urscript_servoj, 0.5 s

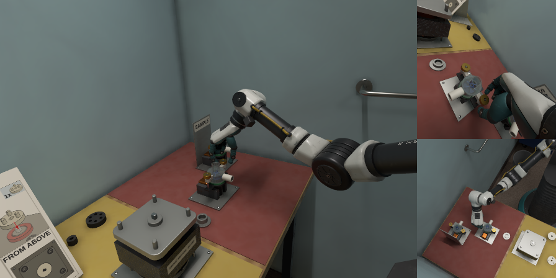R joints 53 26 67 41 -88 -35, 634 -387 111, -1 -1 -100, 87 49 -1, 20, tips 15 22 124, 15 71 125, 7 43 74, -10 40 66, -21 40 59. Torso joints 285. Base. Camera 232 261 526, 53 -75 -40, -83 -55 -7
servoj([0.9291, 0.4500, 1.1731, 0.7236, -1.5352, -0.6195])
rq_move(202)
set_thumb([0.015, 0.022, 0.124])
set_index([0.015, 0.071, 0.125])
set_middle([0.007, 0.043, 0.074])
set_ring([-0.010, 0.040, 0.066])
set_little([-0.021, 0.040, 0.059])
set_torso([0.285])
set_base([0.000, 0.000, 0.0000])

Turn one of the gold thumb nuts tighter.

servoj([0.9973, 0.4590, 1.0595, 0.8106, -1.5824, -0.8257])
set_middle([0.007, 0.044, 0.074])
set_little([-0.021, 0.039, 0.059])
